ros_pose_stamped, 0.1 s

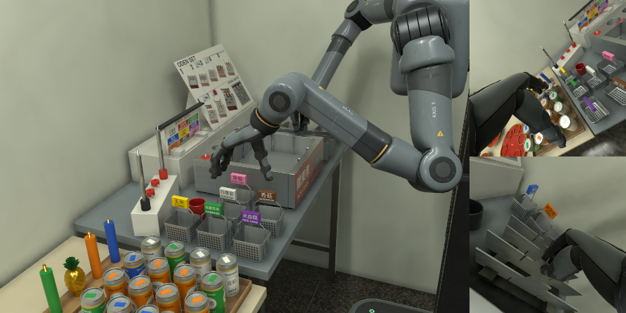R 504 -321 103, -1 -1 -100, 10 -100 1, 6, tips 17 36 124, 25 58 125, 6 58 125, -13 40 66. L 397 428 288, 0 0 -100, -100 0 0, 96, tips 17 13 122, 29 -106 123, 6 -107 125, -18 -107 121. Base. Camera 3 1278 741, 40 -82 -40, -91 -42 -5
right_pose: {position: {x: 0.5042, y: -0.3210, z: 0.1033}, orientation: {x: 0.999, y: 0.049, z: -0.007, w: 0.004}}
right_gripper: {position: 0.0055}
right_thumb: {thumb_x: 0.0166, thumb_y: 0.0360, thumb_z: 0.1237}
right_index: {index_x: 0.0245, index_y: 0.0585, index_z: 0.1248}
right_middle: {middle_x: 0.0056, middle_y: 0.0575, middle_z: 0.1250}
right_ring: {ring_x: -0.0131, ring_y: 0.0401, ring_z: 0.0664}
left_pose: {position: {x: 0.3974, y: 0.4277, z: 0.2878}, orientation: {x: 0.707, y: -0.707, z: 0.000, w: 0.000}}
left_gripper: {position: 0.0960}
left_thumb: {thumb_x: 0.0169, thumb_y: 0.0127, thumb_z: 0.1219}
left_index: {index_x: 0.0291, index_y: -0.1061, index_z: 0.1234}
left_middle: {middle_x: 0.0056, middle_y: -0.1070, middle_z: 0.1246}
left_ring: {ring_x: -0.0180, ring_y: -0.1070, ring_z: 0.1210}
base: {forward: 0.0000, left: 0.0000, turn_left: 0.000}

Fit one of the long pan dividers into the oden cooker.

right_pose: {position: {x: 0.5041, y: -0.3214, z: 0.1000}, orientation: {x: 0.999, y: 0.049, z: -0.006, w: 0.006}}
right_gripper: {position: 0.0000}
right_thumb: {thumb_x: 0.0166, thumb_y: 0.0410, thumb_z: 0.1237}
right_index: {index_x: 0.0235, index_y: 0.0525, index_z: 0.1248}
right_middle: {middle_x: 0.0056, middle_y: 0.0515, middle_z: 0.1250}
right_ring: {ring_x: -0.0131, ring_y: 0.0401, ring_z: 0.0658}
left_pose: {position: {x: 0.3971, y: 0.4279, z: 0.2877}, orientation: {x: 0.707, y: -0.707, z: 0.000, w: 0.000}}
left_thumb: {thumb_x: 0.0168, thumb_y: 0.0126, thumb_z: 0.1220}
left_index: {index_x: 0.0291, index_y: -0.1059, index_z: 0.1235}
left_middle: {middle_x: 0.0056, middle_y: -0.1069, middle_z: 0.1246}
base: {forward: -0.0001, left: 0.0000, turn_left: 0.000}
